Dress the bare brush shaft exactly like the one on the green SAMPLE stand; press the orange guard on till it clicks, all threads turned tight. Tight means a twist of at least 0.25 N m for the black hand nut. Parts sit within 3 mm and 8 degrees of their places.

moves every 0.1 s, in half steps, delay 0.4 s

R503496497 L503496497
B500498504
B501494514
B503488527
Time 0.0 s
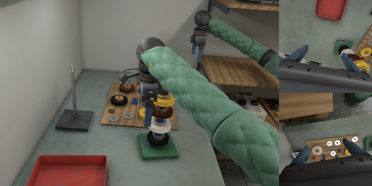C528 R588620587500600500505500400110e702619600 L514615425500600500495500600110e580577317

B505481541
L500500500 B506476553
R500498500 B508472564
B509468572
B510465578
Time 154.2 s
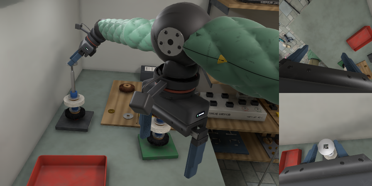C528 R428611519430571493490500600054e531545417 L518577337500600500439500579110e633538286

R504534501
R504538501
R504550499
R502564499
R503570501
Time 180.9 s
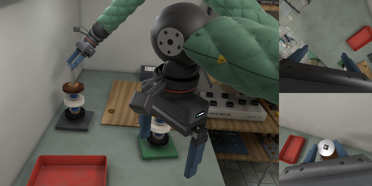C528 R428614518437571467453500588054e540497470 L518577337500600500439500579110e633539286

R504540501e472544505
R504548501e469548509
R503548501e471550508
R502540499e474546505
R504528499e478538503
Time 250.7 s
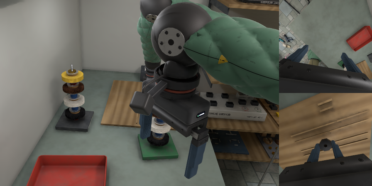C528 R526674562500600500488500401038e522531472 L518577337500600500439500579110e633539286

hold
R504496501
R504496501
hold
hold
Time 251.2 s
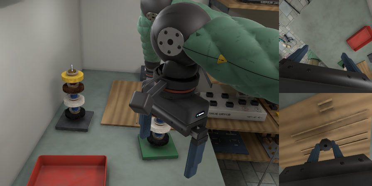C528 R526674562500600500488500401038e522530472 L518577337500600500439500579110e633539286

hold
R502474499
R497448497500496500500
R487424492500490500500
R474412486500486500500
R457406479500480500500
R442412473500478500500e521472438
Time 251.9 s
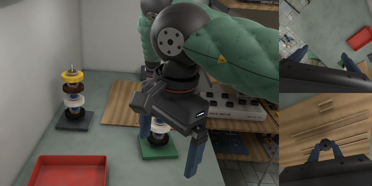C528 R526672562500600500488500401038e522530471 L518577337500600500439500579110e633539286

R428416468500474500500
R422424463500474500500
R417426463498472501500
R420430464498472501500
R420428464501470502500e514488461
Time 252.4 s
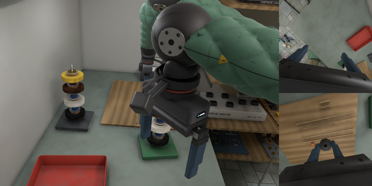C528 R517652558500600500502500400038e527520459 L518577337500600500439500579110e633539286

R422426463501470502500e514488466
R422426463500470500500e511492471
R422428463500470500500
R417428463500468500500
R419428462499470503500
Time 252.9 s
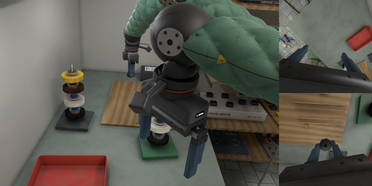C528 R496633548500600500527500404038e533513446 L518577337500600500439500579110e633539286

R417426461499470503500e504498492
R420426464500470500500e502500499
R420430464500472500500e495508504
R419434462501474502500e489514506
R412442458499476503500e482522510
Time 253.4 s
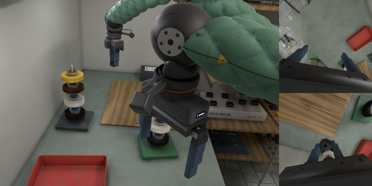C528 R473614538500600500554500416038e538508441 L518577337500600500439500579110e633539286

R410456459498478501500e476532517
R412476458500480500500e469542521
R414492460501482502500
R432514468501488502500
R452528476499492503500
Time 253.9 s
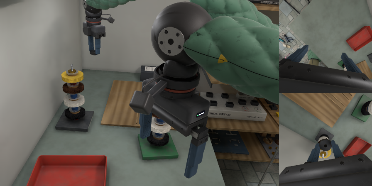C528 R450598528500600500572500431038e537508443 L518577337500600500439500579110e633538286

R473534484
R491528492
R501520497
R504512501e484528510
R503506501e485526512
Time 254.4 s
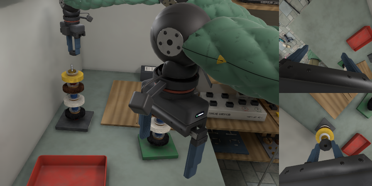C528 R431601519500600500580500440038e532517445 L518577337500600500439500579110e634538286

R503502501e486526509
Re486526507
hold
hold
hold
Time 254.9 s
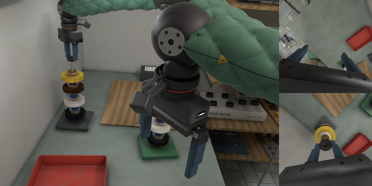C528 R430606519500600500580500440038e531518446 L518577337500600500439500579110e634538286

R504498499
R504502499
R504504501
R504504501
R504504501
R504506499
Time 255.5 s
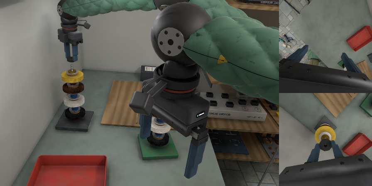C528 R430607519500600500580500440038e531518446 L518577337500600500439500579110e634538285

R504504499
R504504499
R504504501
R504506501
R504510501
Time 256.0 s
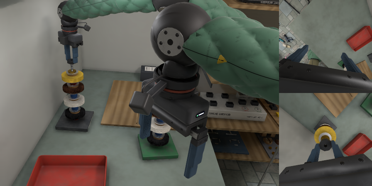C528 R430609519500600500580500440038e530520446 L518577337500600500439500579110e634538286

R504496501
hold
hold
hold
R504496499
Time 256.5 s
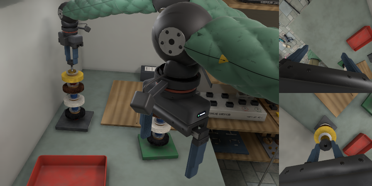C528 R431610519499600500580500440038e530521445 L518577337500600500439500579110e633538286

hold
hold
R504498501
R504500501
R504502501
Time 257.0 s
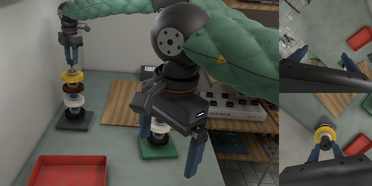C528 R430610519500600500580500440038e530521445 L518577337500600500439500579110e633538286

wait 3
R504502499
R502502499
R503502501
hold
R505502502
hold
hold
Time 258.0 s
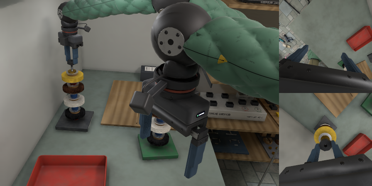C528 R430610519500600500580500440038e530521445 L518577337500600500439500579110e633539286

R506502500
R508502499
R508502497
R505502496
R501502497
hold
R499502496
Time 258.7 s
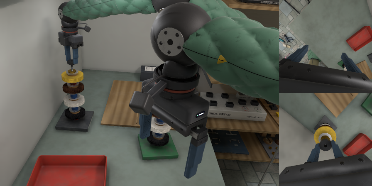C528 R431610519499600500580501440038e530521445 L518577337500600500439500579110e633539286

R499502496
R498502501
hold
R501502504
R504502505
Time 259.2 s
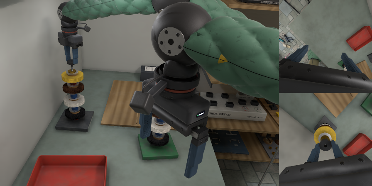C528 R430610518500600500580500440038e529521445 L518577337500600500439500579110e633539286

R506502506
hold
R504496499
R504494499
R504496499500500500500
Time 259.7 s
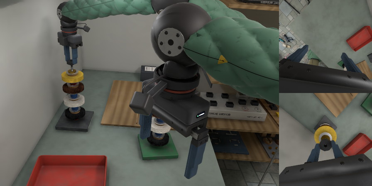C528 R430610519500600500580500440038e529522446 L518577337500600500439500579110e633539286

R504498499
R504502499
R504504499
R504502499
R504502499
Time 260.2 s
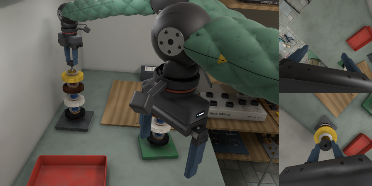C528 R430611519500600499580499440038e529522446 L518577337500600500439500579110e634538286

R504502499
R504502501
R503500501498500501500
R503502501
R504502499
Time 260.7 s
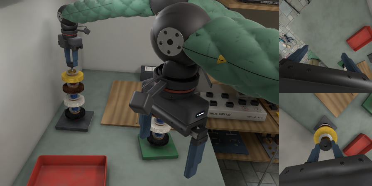C528 R430613519500600499580499440038e529523446 L518577337500600500439500579110e634538286

R504502499
R504502499
R504502501499500498500
R504502501
R504504501
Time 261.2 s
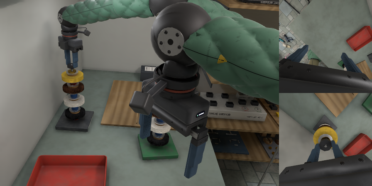C528 R430615519500600499580499440038e528523446 L518577337500600500439500579110e634538286

R504504499
R504502499
R504504499
R504506501
hold
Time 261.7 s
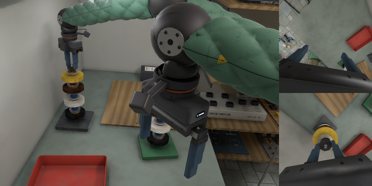C528 R430616519501600498580498440038e528525446 L518577337500600500439500579110e634538286

hold
R503504501
hold
hold
R504496499
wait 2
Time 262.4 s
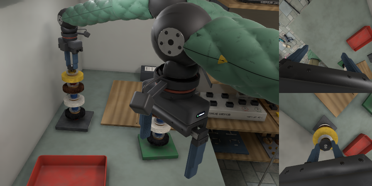C528 R430616519501600498580498440038e527525446 L518577337500600500439500579110e633539286

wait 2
R504496499500544500500
R504496499500590500500e485548486
R503496497500614500500
R503496497500614500500e484552484
R503496497500614500500
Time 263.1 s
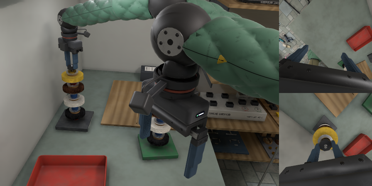C528 R430616519501600498579498439038e527526445 L518577337500600500439500579110e634538286

R501496497500612500500e485554488
R501496497500614500500e486554490
R501496497500614500500
R502496499500616500500e487548494
R499498498500614500500
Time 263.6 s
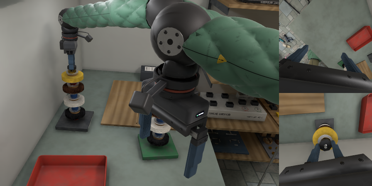C528 R430616519499600498492498400038e526534439 L518577337500600500439500579110e634538285

R500498500500614500500e489548498
R500498500500612500500
R500498500500614500500e489546499
R500498500500616500500
R500498500501614502500e490542501
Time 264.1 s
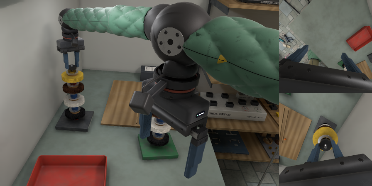C528 R430616519498600500412499453038e525542435 L518577337500600500439500579110e634538286

R501498502500614500500 L504498501
R501498502500614500500e490540508
R501498502502614499500
R501498502502616499500e491536510
R503498501500614500500
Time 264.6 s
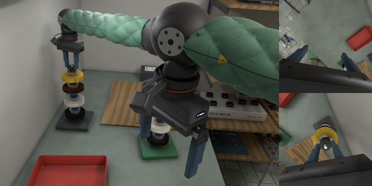C528 R430616519499600501413498550038e524549433 L518577337500600500439500579110e633539286

R503498503501614502500e491534510
R503498503502604499500
R503498501502572499500e493524511
hold
hold
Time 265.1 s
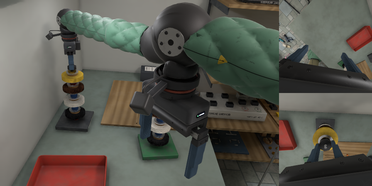C528 R430616519501600501487499599038e523554433 L518577337500600500439500579110e633539286

hold
R503498501501500502512
hold
hold
hold
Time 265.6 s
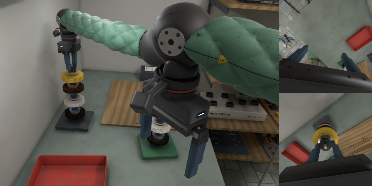C528 R430616519502600501537498593038e523555433 L518577337500600500439500579110e633539286

R506492500502492499500
R506492500500456500500
R506494498500416500500e498502507
R504496499500394500500
R502496499500390500500e498494511
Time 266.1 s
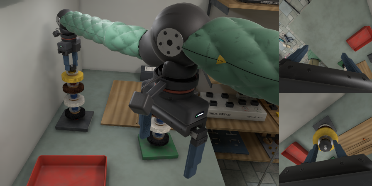C528 R430617519501600501537498593050e523556433 L518577337500600500439500579110e633539286

R503496501500392500500
R504494499500392500500e499494509
R504496499501390502500
R504494499500390500500e496494514
R504496499500390500500
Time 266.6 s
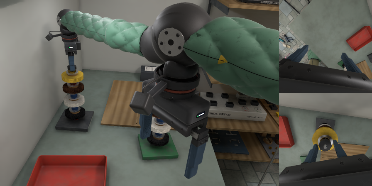C528 R430617519500600502452498588050e523551433 L518577337500600500439500579110e634538286

R502494499500388500500e496490518
R504496499500390500500
R503494501500390500500e497486522
R504496501500388500500
R504494499500390500500e495490523
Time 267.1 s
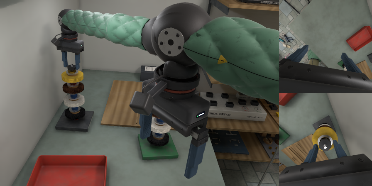C528 R430617519498600501400498508050e524546434 L518577337500600500439500579110e634538285

R504494499500390500500
R504496499500388500500e495490527
R504496501500390500500
R504496499500388500500e495490527
R504494499500390500500
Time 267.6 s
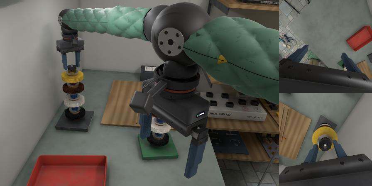C528 R430617519498600499438498422050e525539437 L518577337500600500439500579110e634538285

R504494499500392500500e495490529
R504494501500390500500 L504498499
R504494501500390500500e496490531
R504496499500388500500
R504494501501396502500e495492529
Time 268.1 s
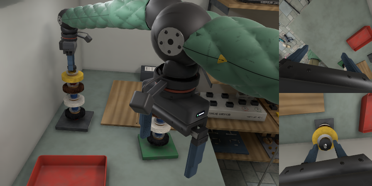C528 R430617519500600498521498402050e526533441 L518577337500600500439500579110e634538285

R504494499501432502500
R504494499500472500500
hold
R504496501500500500460
R504496501500500500460
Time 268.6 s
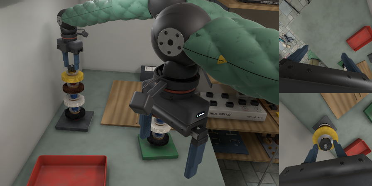C528 R430617519501600499591498459050e528525446 L518577337500600500439500579110e634539285

R504496501500500500460
R504496501500502500490
R504496501500508500490
R504496501500544500490
R503496501500586500500e483548489
